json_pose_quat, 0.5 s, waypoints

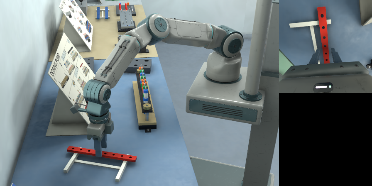R 369 605 41, 0 0 -100, 9 -100 0, 40. Base. Camera -135 1564 844, 31 -82 -48, -94 -35 -1
{"arm": {"position": [0.369, 0.605, 0.041], "rotation": [0.002, 0.999, 0.047, 0.001], "gripper": 0.040}, "base": [0.000, 0.000, 0.000]}

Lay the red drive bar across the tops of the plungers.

{"arm": {"position": [0.369, 0.605, 0.027], "rotation": [0.002, 0.999, 0.051, 0.001]}}
